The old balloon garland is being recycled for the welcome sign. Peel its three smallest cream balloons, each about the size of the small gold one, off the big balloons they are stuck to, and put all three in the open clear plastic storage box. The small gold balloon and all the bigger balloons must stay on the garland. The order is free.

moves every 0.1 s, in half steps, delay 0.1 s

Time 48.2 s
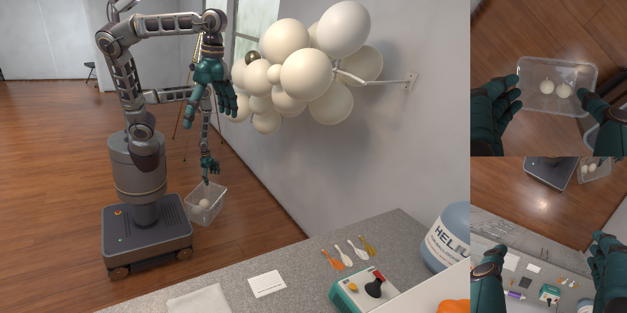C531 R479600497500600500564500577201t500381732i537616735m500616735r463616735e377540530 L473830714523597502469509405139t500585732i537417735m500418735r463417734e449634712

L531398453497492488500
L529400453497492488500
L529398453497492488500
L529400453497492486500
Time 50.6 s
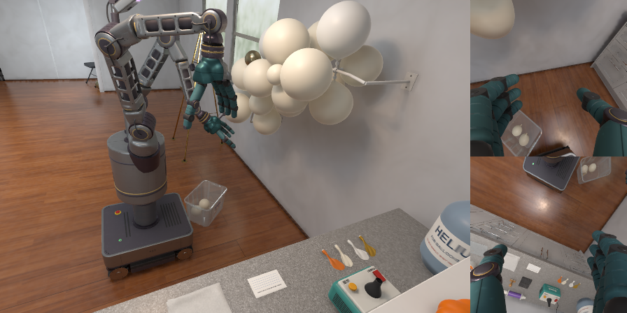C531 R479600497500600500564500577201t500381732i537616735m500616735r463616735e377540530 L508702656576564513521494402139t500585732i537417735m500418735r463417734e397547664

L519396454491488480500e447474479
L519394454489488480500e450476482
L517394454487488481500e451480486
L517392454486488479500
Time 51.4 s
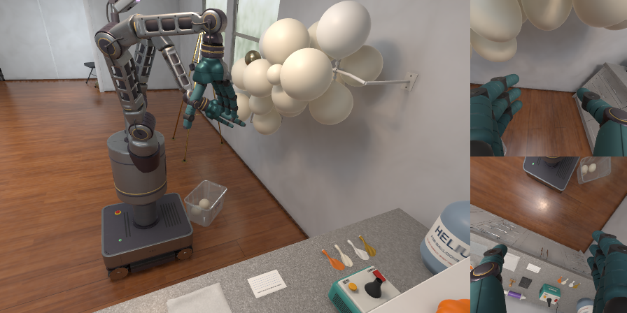C531 R480600497500600500564500577201t500381732i537616735m500616735r463616735e377540530 L516662638587546517533471410139t500585732i537417735m500418735r463417734e378538661

L513394455482488480500
L513394455482488480500
L513394455480488478500e478496487
L512394458478490479500e480496487
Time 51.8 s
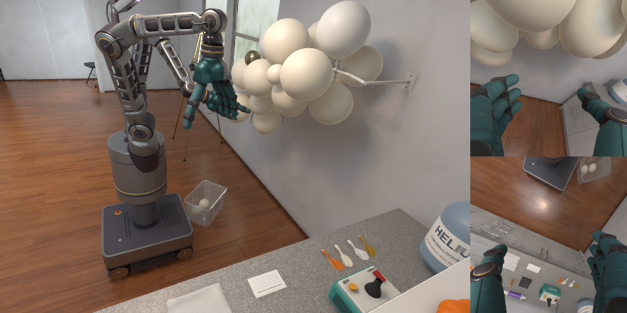C531 R479600497500600500564500577201t500381732i537616735m500616735r463616735e377540530 L519640629591537520537454419139t500585732i537417735m500418735r463417734e371536661

L512394458478490479500e484496488
L512392458478490479500
L512394458476488479500
L511394456476490479500
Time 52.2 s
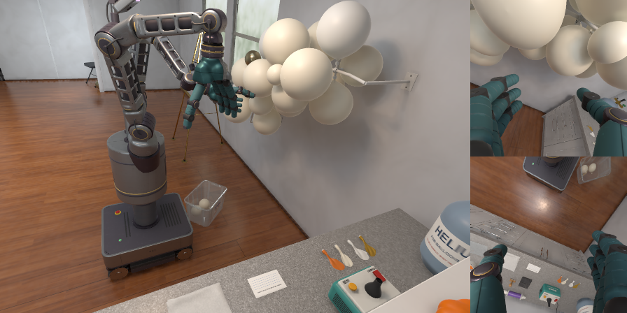C531 R479600497500600500564500577201t500381732i537616735m500616735r463616735e377540530 L523618620593528522535436432139t500585732i537417735m500418735r463417734e366535659

L512394458474490480500
L512394460474490478500
L515394461474490478500
L517396463474492478500
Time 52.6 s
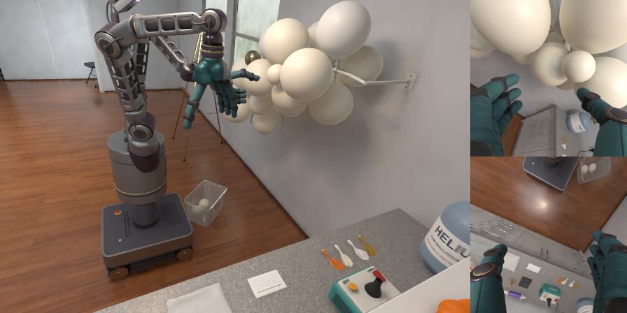C531 R479600497500600500564500577201t500381732i537616735m500616735r463616735e377540530 L526596611594521525531420449139t500585732i537417735m500418735r463417734e365535657

L519406468474494480500e508504473
L518420475477494483500
L514442482484496486500
L509460487491498490500
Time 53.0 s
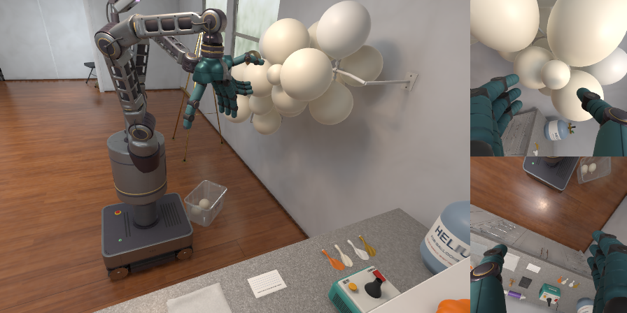C531 R479600497500600500564500577201t500381732i537616735m500616735r463616735e377540530 L530578604595515528525409467139t500585732i537417735m500418735r463417734e367536652

L503480495496500493500
L498490500
hold
hold
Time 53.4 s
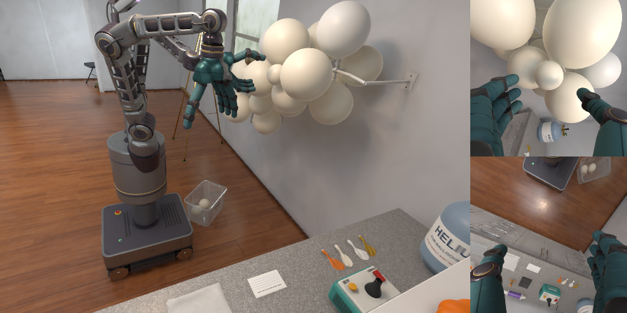C531 R479600497500600500564500577201t500381732i537616735m500616735r463616735e377540530 L532574603595513528522407470139t500585732i537417735m500418735r463417734e368536651

hold
hold
L494496501
hold
hold
